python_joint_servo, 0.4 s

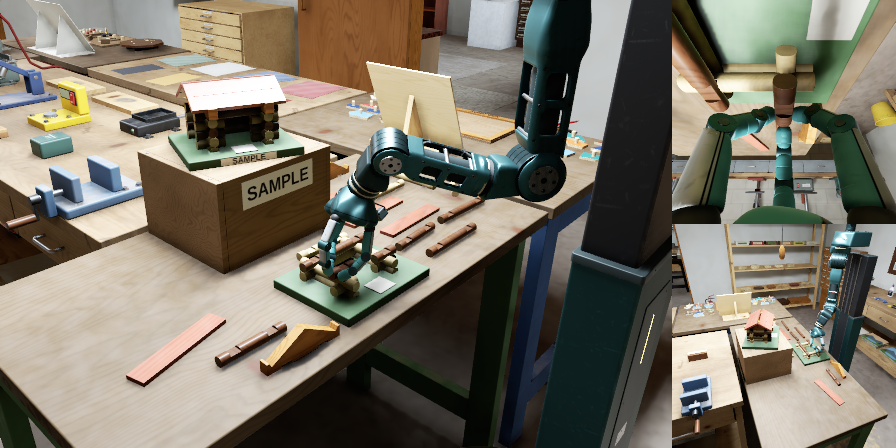R joints -49 -8 115 -22 -81 -95, 302 261 78, -1 46 -89, -87 44 23, 17, tips 0 -19 152, 16 9 153, -11 6 150. Torso joints 824. Base. Camera -366 979 648, 61 -66 -44, -73 -68 1
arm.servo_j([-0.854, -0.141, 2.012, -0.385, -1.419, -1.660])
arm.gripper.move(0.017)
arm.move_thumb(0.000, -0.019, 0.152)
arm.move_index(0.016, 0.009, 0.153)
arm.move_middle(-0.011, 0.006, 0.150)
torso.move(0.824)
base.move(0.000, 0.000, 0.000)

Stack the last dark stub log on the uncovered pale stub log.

arm.servo_j([-0.857, -0.141, 1.984, -0.396, -1.405, -1.680])
arm.gripper.move(0.001)
arm.move_thumb(0.000, -0.014, 0.151)
arm.move_index(0.012, 0.004, 0.151)
arm.move_middle(-0.010, 0.004, 0.149)
